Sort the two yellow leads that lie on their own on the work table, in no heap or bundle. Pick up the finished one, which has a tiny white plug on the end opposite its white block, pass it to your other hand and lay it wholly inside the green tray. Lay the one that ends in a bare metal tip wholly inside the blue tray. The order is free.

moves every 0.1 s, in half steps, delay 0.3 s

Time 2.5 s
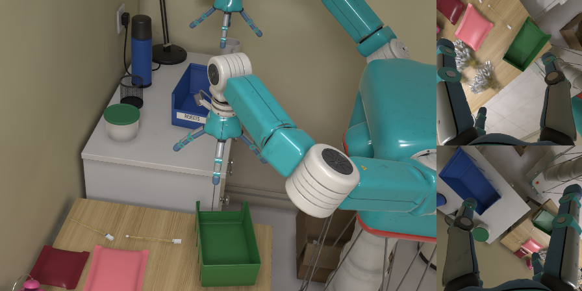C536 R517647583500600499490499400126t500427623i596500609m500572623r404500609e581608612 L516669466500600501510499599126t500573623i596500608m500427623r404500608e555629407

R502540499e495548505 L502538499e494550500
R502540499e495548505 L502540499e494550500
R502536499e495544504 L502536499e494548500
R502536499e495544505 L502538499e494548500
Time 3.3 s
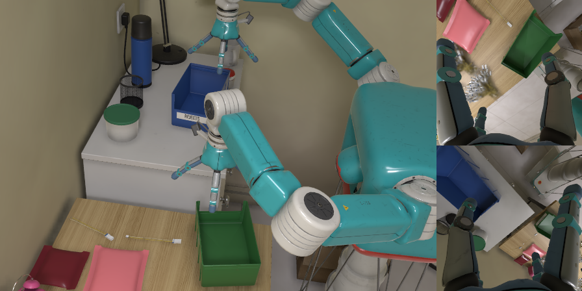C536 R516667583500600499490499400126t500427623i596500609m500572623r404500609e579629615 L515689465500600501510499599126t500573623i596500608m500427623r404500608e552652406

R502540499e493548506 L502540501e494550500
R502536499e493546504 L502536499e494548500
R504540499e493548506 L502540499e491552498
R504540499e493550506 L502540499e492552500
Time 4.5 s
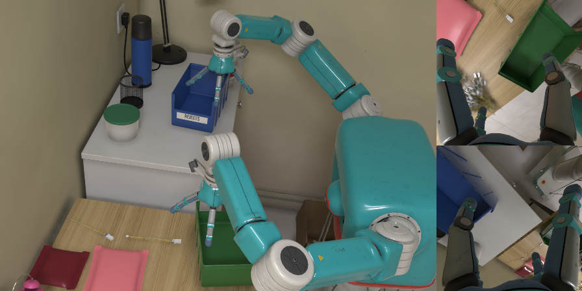C536 R516693583500600499490499400126t500427623i596500609m500572623r404500609e576661619 L516714466500600501510499599126t500573623i596500608m500427623r404500608e548685405

hold
hold
R502498499t500501500m500499500 Lt500499500m500501500
Rt500509500m500491500 L502492499t500491500m500509500
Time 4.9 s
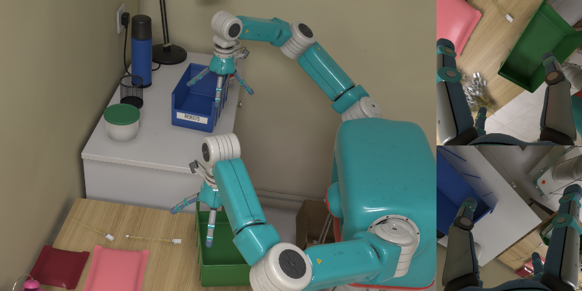C536 R517694583500600499490499401126t500427623i596500609m500572623r404500609e575663619 L516715465500600501510499600126t500573623i596500608m500427623r404500608e547687405

Rt500512500m500488500 L502484499t500488500m500512500e504482501
Rt500511500m500489500 L501470502t500489500m500511500e507466504
Rt500508499m500490499 L497462503500502500500t500492500m500511500e507464509
Rt500506500m500489500 L488476510499510502500t500494500m500511500e504468513
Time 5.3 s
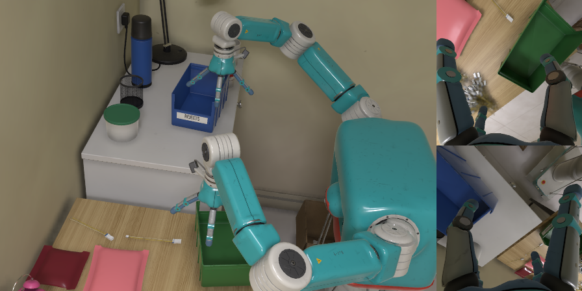C536 R517694583500600499490499401126t500430623i596500609m500570624r404500609e575663619 L516715465500600501510499599126t500570623i596500608m500430623r404500608e547687405

Rt500505500m500489500 L480500518497520505500t500495500m500511500e499476519
Rt500506500m500488500 L472524526498528507500t500495500m500511500e492490523
Rt500507500m500489500 L465544531498532509500t500494500m500511500
Rt500508500m500489500 L461554532496534509500t500493500m500511500
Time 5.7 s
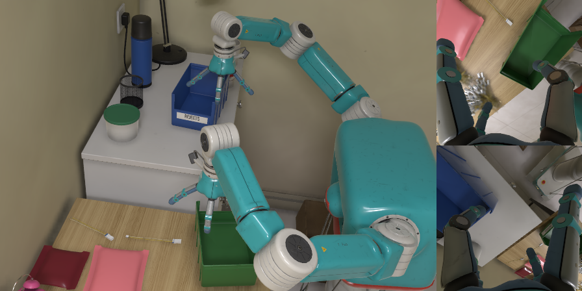C536 R517694583500600499490499401097t500444623i596500609m500554623r404500609e575663619 L514709467498600500515500599097t500556624i596500608m500446624r404500608e548679407

Rt500508500m500488500 L459556532496534509500t500492500m500512500
Rt500508500m500488500 L460554534496536509500t500492500m500512500
Rt500507500m500488500 L462552534496536509500t500492500m500512500
Rt500511500m500487500 L462554534496534509500t500491500m500513500
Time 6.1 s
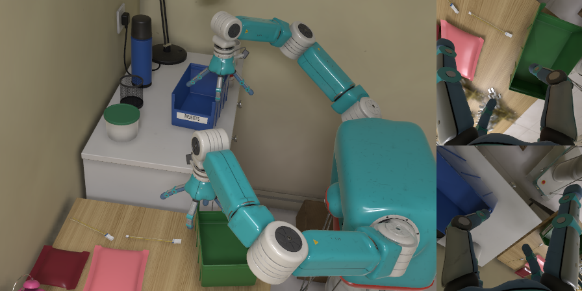C536 R517694583500600499490499400078t500451623i596500609m500543623r404500609e575663619 L507718473493600499536503593080t500550624i596500608m500457624r404500608e545681413

Rt500512500m500487500 L461554532498534509500t500488500m500513500
Rt500512500m500494500 L468548528498534509500t500487499m500506499
Rt500513500m500494500 L475542522496532509500t500487499m500507499
Rt500513500 L480544518498524507500t500487500
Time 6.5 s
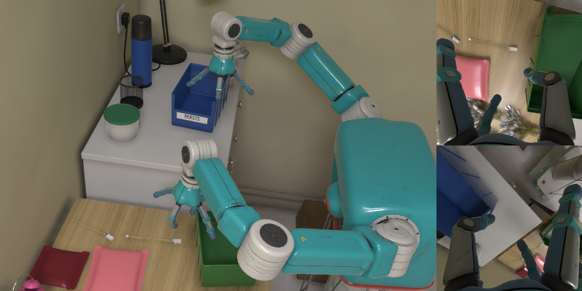C536 R517694583500600499490499400055t500460623i596500609m500529624r404500609e575663619 L497730481486599499559509580057t500540624i596500608m500471624r404500608e541687420

Rt500502499m500493498 L485546514499514504500t500499500i500500501m500504499r500500501
Rt500505497i498500502m500489495r502500502 L488546510501506502500t500496498i499500501m500510497r501500501
Rt500502499i500500499m500497499r500500499 L493544506501504502500t500497500i500500501m500499500r500500501
Rt500507499i499500500m500495498r501500500 L497538503t500494499i499500501m500503499r501500501
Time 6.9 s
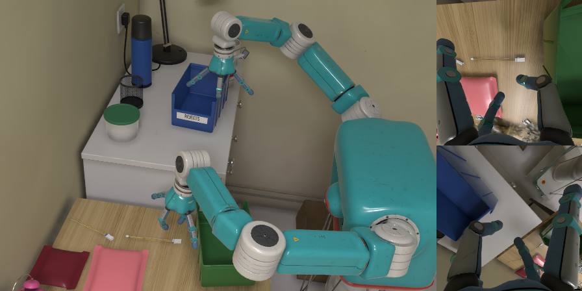C536 R517694583500600499490499401031t500476624i596500609m500521624r404500609e575663619 L491741486481598501575514564032t500525623i596500608m500480623r404500608e539693424

Rt500508498i497500502m500493497r503500502 L500534500t500493498i496500503m500506497r504500503
Rt500508497i496500504m500491495r504500504 L502526499500500500500t500501500i501500500m500499501r499500500
Rt500498502i504500496m500507503r496500496 L502520499t500499500i500500501m500502500r500500501
Ri507500494r493500494 L502512501t500501502i503500498m500495503r497500498
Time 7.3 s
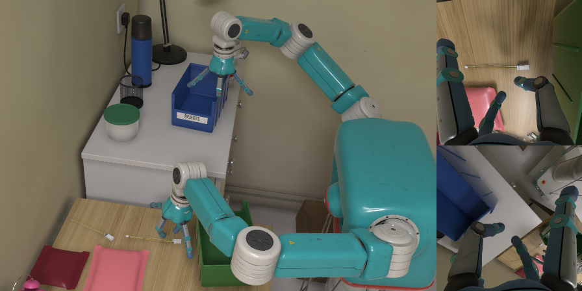C536 R517694583500600499490499401018t500482622i593500611m500513621r407500611e575663619 L488752488479598501577516561023t500520622i596500609m500484622r404500609e538699426

Ri506500495r494500495 L502506501t500499500i501500500m500501500r499500500
L502500499t500500501m500496501
hold
Li501500499m500497501r499500499
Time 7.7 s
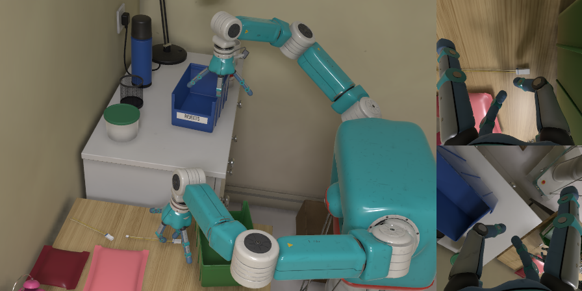C536 R517694583500600499490499401017t500484622i593500611m500514622r407500611e575663619 L488757488479598501577515561020t500518622i596500609m500485622r404500609e538701426

hold
hold
hold
R502496499 L502496499
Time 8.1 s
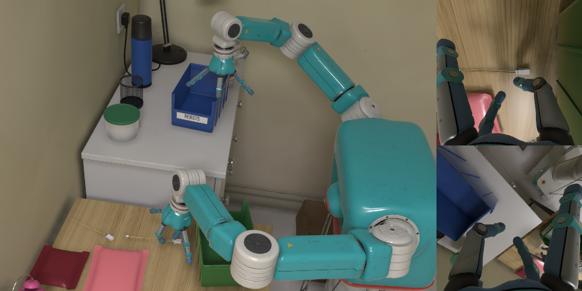C536 R517694583500600499490499401023t500482623i596500608m500518623r404500608e575663619 L489757488479598501577515561023t500518623i596500609m500482623r404500609e538702426

R504494499 L504494499
hold
hold
hold
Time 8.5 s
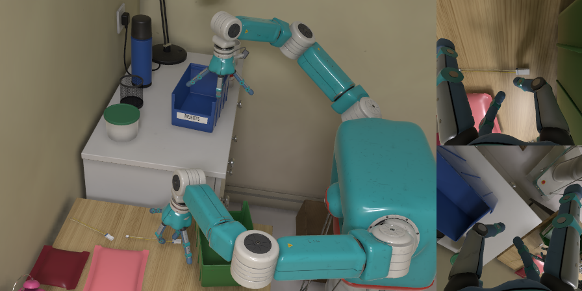C536 R517694583500600499490499401023t500482623i596500609m500519623r404500609e575663619 L489757488479598501577515561024t500518623i596500608m500481623r404500608e538702426

hold
L502500501
L505506503
L505508505
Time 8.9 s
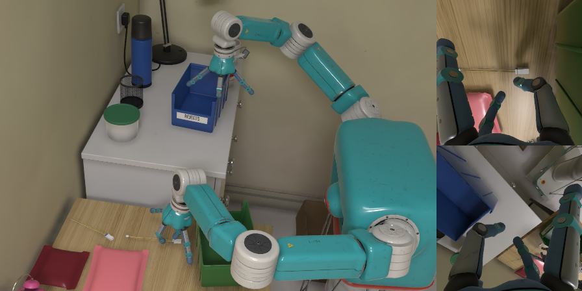C536 R517693583500600499490499400023t500482623i596500609m500519623r404500609e575663619 L489757488479598501577515561024t500518623i596500608m500481623r404500608e538701426

L505508503
L505508503
L505506503
L504506501
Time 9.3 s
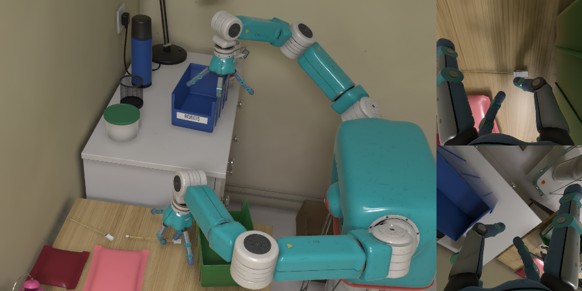C536 R517693583500600499490499401023t500482623i596500609m500519623r404500609e575663619 L489758488479598501578515561024t500518623i596500608m500481623r404500608e538702426

L504506499
L502506499
L500496500
Lt500503501
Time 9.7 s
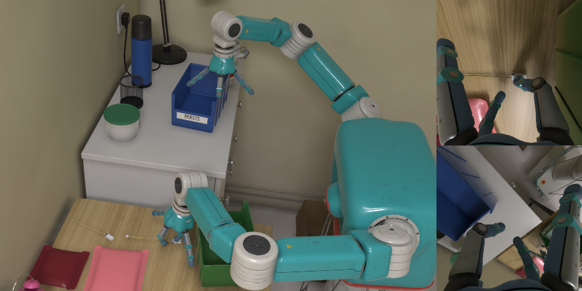C536 R517693583500600499490499401023t500482623i596500609m500519623r404500609e575663619 L490760489479598501578515561023t500518623i596500608m500481623r404500608e538703426

hold
hold
hold
hold
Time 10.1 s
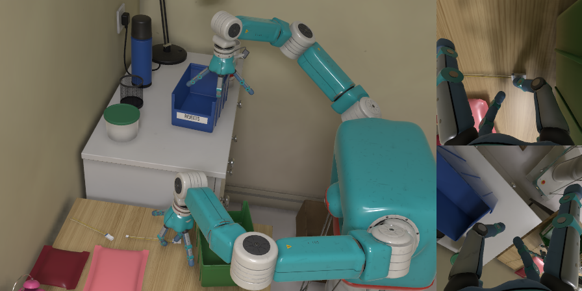C536 R517694583500600499490499401023t500482623i596500609m500519623r404500609e575663619 L490760489480598501578515561023t500518623i596500608m500481623r404500608e538703426

L502498499
L502500499
L502502499
hold
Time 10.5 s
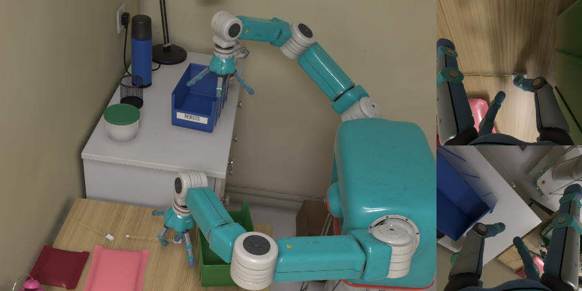C536 R517693583500600499490499401023t500482623i596500609m500519623r404500609e575663619 L490760489479598501577515561024t500519623i596500608m500481623r404500608e538703426

L498500501
L494500502
L488500503t500502501
L481500505
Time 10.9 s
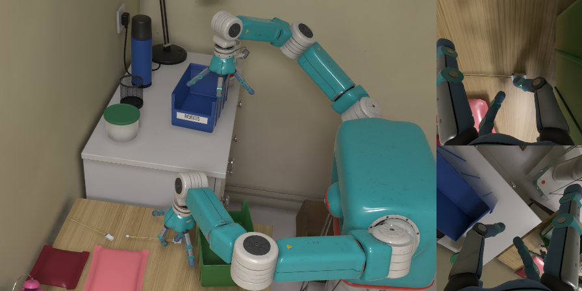C536 R517693583500600499490499400023t500482623i596500609m500519623r404500609e575663619 L490761489479598501577515561023t500518623i596500608m500481623r404500608e538703426

L469500509t500502502
L461500511
L460500513
L462500513
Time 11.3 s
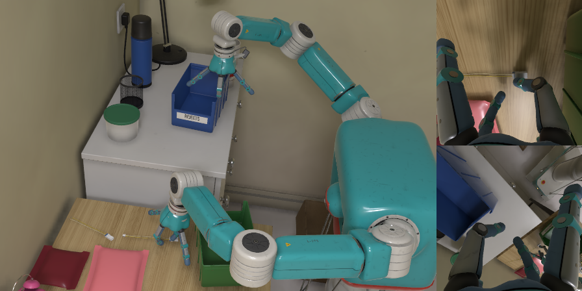C536 R517693583500600499490499401023t500482623i596500609m500519623r404500609e575663619 L486761490480598501577515561024t500518623i596500608m500481623r404500608e537704428

L469500509t500503501
L479500506
L488500503
hold
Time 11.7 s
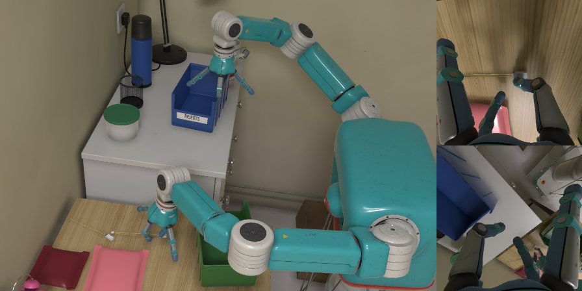C536 R517693583500600499490499401023t500482623i596500609m500519623r404500609e575663619 L479761492480598501578515561023t500518623i596500608m500481623r404500608e536704436

hold
Lt500499499
hold
L502494499500496500500
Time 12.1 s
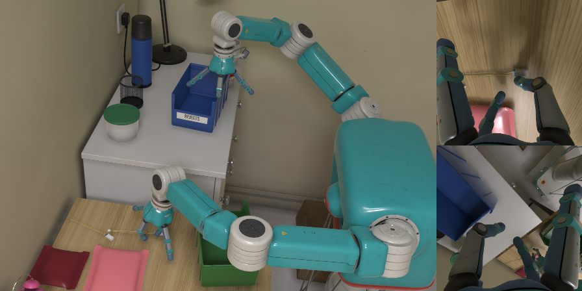C536 R517694583500600499490499401023t500482623i596500609m500519623r404500609e575663619 L476761493480598501578515561025t500520624i596500608m500481623r404500608e536705440

L502488499502492499500
L501482504504482499500
L502478508505468496500
L505482509505458496500
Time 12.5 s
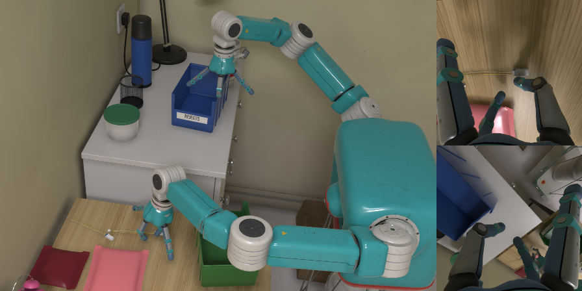C536 R517693583500600499490499400023t500482623i596500609m500519623r404500609e575663619 L476761493480598501576515563024t500519623i596500608m500481623r404500608e536705440

L505490509505454496500
L505498509507452496500
L505502511507452496500
L505504511507454496500
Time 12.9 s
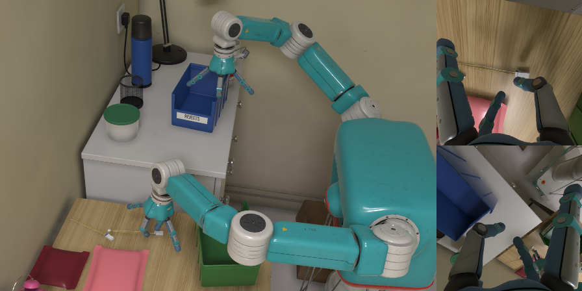C536 R517693583500600499490499401023t500482623i596500609m500519623r404500609e575663619 L476758494482598500562511578024t500519623i596500608m500481623r404500608e536703442

L505504511507456496500
L505504511505460496500
L504502507505468496500
L504500507504478499500
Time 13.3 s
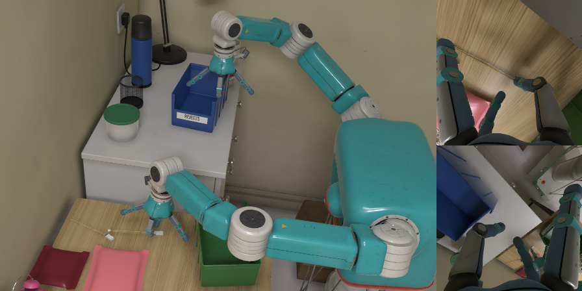C536 R517693583500600499490499401023t500482623i596500609m500519623r404500609e575663619 L477758497486599500526504596024t500519623i596500608m500481623r404500608e536704446

L503500503502484499500
L502500501
L502498499500498500500
hold
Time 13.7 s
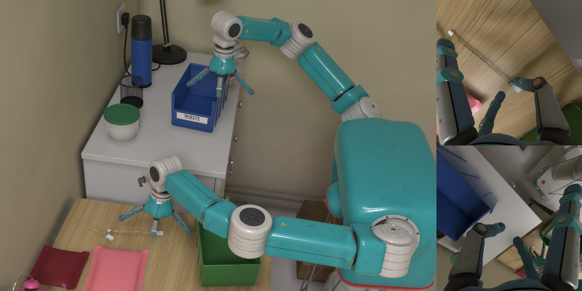C536 R517693583500600499490499401023t500482623i596500609m500519623r404500609e575663619 L478760499488599500504500600024t500519623i596500608m500481623r404500608e536705449

hold
L502498499500500500500
L506502500500498500500
L508504500500496500500
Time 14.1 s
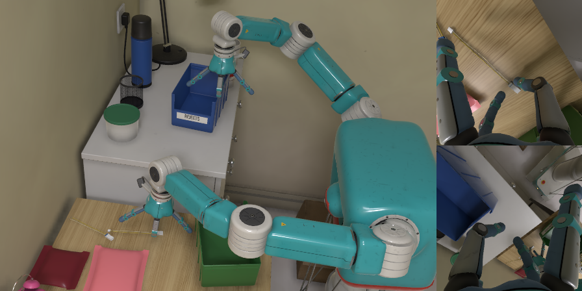C536 R517693583500600499490499401023t500482623i596500609m500519623r404500609e575663619 L478760499488599500502500600024t500519623i596500608m500481623r404500608e537705449

L506504500500496500500
L506504500500496500500
L508504500500496500500
L506506500500496500500
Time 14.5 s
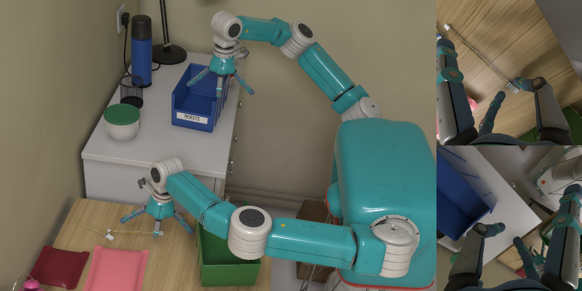C536 R517693583500600499490499401023t500482623i596500609m500519623r404500609e575663619 L479761499489599500500500600024t500519623i596500608m500481623r404500608e536705448

L504508501
L502508501
L502508499
L502496499
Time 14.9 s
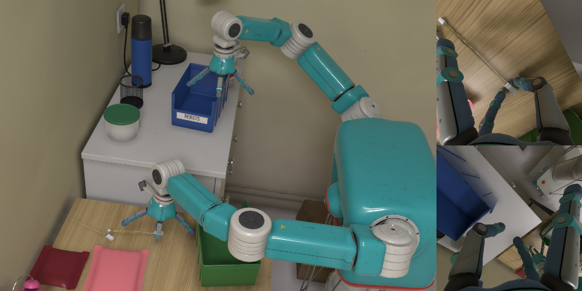C536 R517693583500600499490499401023t500482623i596500609m500519623r404500609e575663619 L480762499489599500497500600024t500519623i596500608m500481623r404500608e536706448

hold
hold
hold
hold
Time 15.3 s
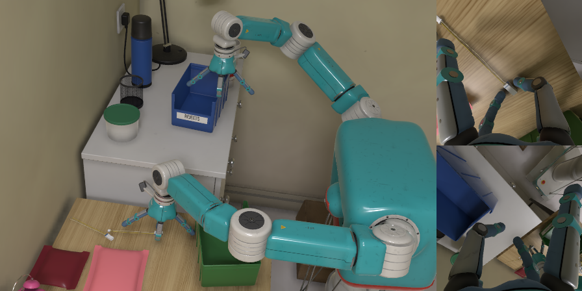C536 R517694583500600499490499401023t500482623i596500609m500519623r404500609e575663619 L480763499489599499497500600024t500519623i596500608m500481623r404500608e536707448

hold
L502498499
L502500499
L502504499
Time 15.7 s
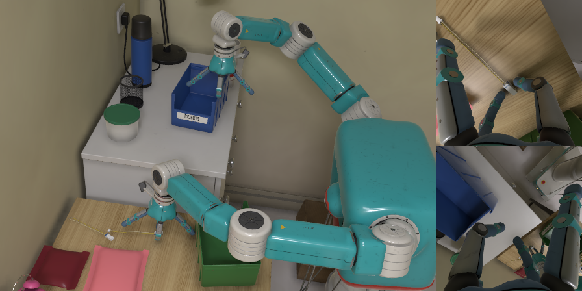C536 R517693583500600499490499401023t500482623i596500609m500519623r404500609e575663619 L480763499489599499497500600025t500519623i596500608m500481623r404500608e536707448

L502506499
L502496499
hold
hold
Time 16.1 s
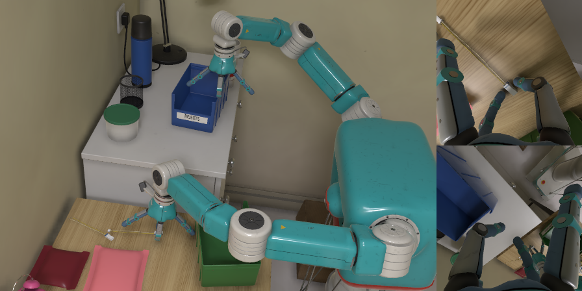C536 R517693583500600499490499400023t500482623i596500609m500519623r404500609e575663619 L480763499489599500497500600024t500519623i596500608m500481623r404500608e536707448

hold
hold
L500498500
hold
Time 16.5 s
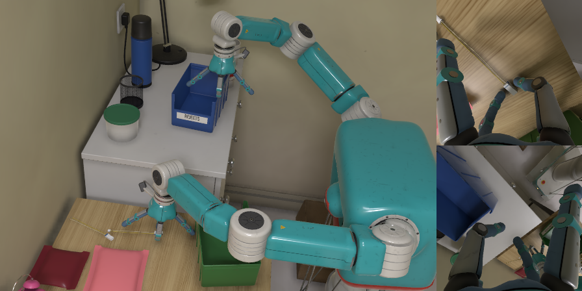C536 R517694583500600499490499401023t500482623i596500609m500519623r404500609e575663619 L480763499489599500497500600025t500519623i596500608m500481623r404500608e536707448

L498496499
L496498499
L498500501
L500502500t500495500m500505500
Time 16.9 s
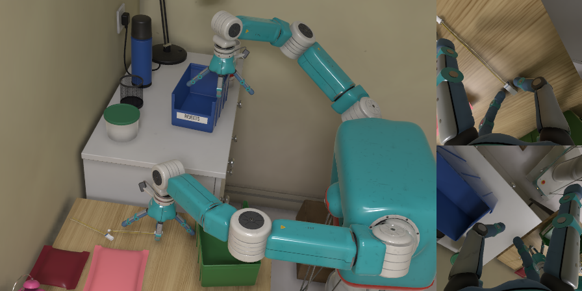C536 R517693583500600499490499401023t500482623i596500609m500519623r404500609e575663619 L480763499489599499497500600024t500519623i596500608m500481623r404500608e536707448

hold
Lm500505500
Lt500495500m500505500
Lm500505500
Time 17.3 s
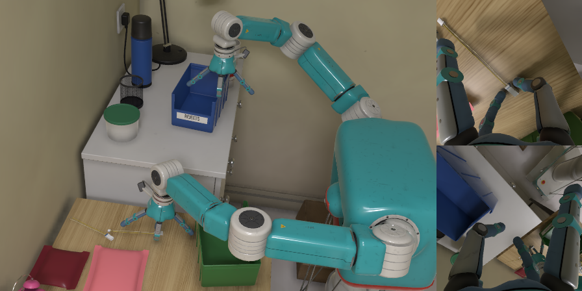C536 R517693583500600499490499401023t500482623i596500609m500519623r404500609e575663619 L479763499489599500497500600021t500517623i596500608m500483623r404500608e537707449

Lt500496500m500505500
Lt500495500m500505500
Lt500497500
Lt500497498i499500501m500506497r501500501
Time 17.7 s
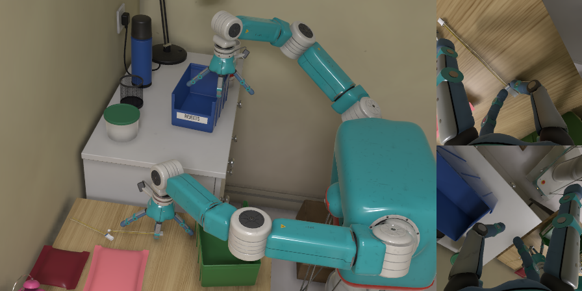C536 R517693583500600499490499401023t500482623i596500609m500519623r404500609e575663619 L479763499489599499497500600010t500511623i596500608m500488623r404500608e537707449

Lt500494496i496500504m500511494r504500504
Lt500492494i495500504m500514491r505500504
Li495500504m500513492r505500504
R501496496498500501500 L502498499t500491496i495500504m500513493r505500504
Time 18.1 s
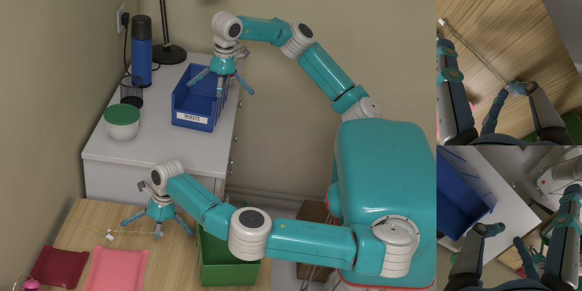C536 R517693583500600499490499401023t500482623i596500609m500519623r404500609e575663619 L479763499489599499497500600008t500510624i596500608m500489624r404500608e537707449

R498496486494498502500 L502488499t500491496i495500504r505500504
R494496471487494506500 L502468499i494500504r506500504
R487494452478488510500 L502444499502500499500
R482492434468486513500 L504424499i495500503r505500503
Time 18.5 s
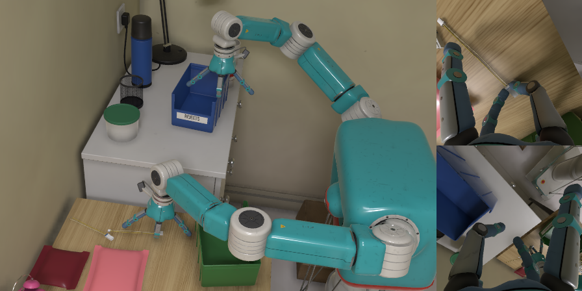C536 R517693582499600498490498400023t500482623i596500609m500519623r404500609e575663619 L479763499489599499497500600006t500510623i590500614m500491623r410500614e537707449

R478492421460484513500 L508410498502498501500i494500503r506500503
R476494413458480514500 L513408496509494502500
R475494411457480516500 L517418495523490500500i494500503r506500503
R473492410457482516500 L519428493535484499500i494500503r506500503
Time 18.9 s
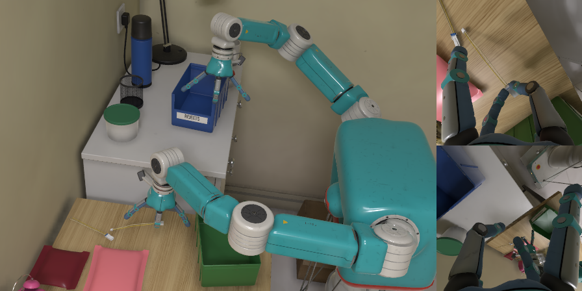C536 R513692570493597479500479402023t500482623i596500609m500519623r404500609e573665619 L479750499489599501497499600006t500509623i584500618m500490623r416500618e536701448

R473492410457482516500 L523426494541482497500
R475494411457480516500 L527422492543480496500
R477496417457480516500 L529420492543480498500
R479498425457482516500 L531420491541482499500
